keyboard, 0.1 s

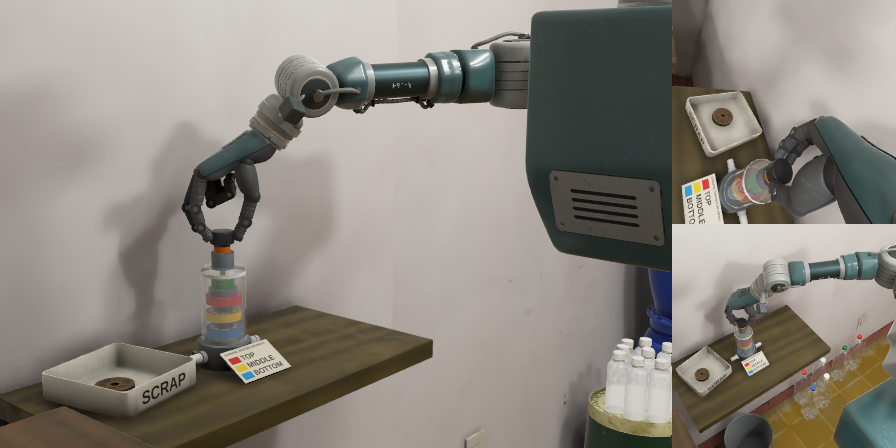R -149 229 1153, -4 100 0, -100 -4 -6, 24, tips 14 28 124, 24 67 125, 6 68 125, -10 43 56, -22 42 51. Base. Camera 412, 0 19 98, 100 0 0

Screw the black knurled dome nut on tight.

> e6 x15 thumb 1 0 0
